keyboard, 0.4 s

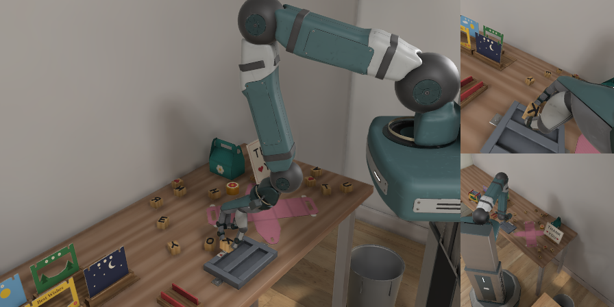R -28 735 976, -23 94 -25, -72 0 69, 16, tips 16 25 124, 15 67 125, 6 45 63. Base. Camera 811, -1 45 89, 100 3 0

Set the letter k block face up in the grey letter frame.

> a12 f16 s10 q2 x16
